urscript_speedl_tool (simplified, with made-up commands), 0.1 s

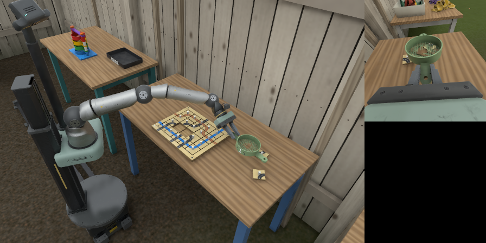R 275 917 983, 53 54 -65, -77 0 -63, 25. Base. Camera 1809, 0 64 77, 100 0 0

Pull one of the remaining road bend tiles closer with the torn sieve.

speedl(in_tool([-0.041, -0.009, 0.116, 0.00, 0.00, 0.00]), a=5)
rq_move(255)
set_base([0.000, 0.000, 0.00])
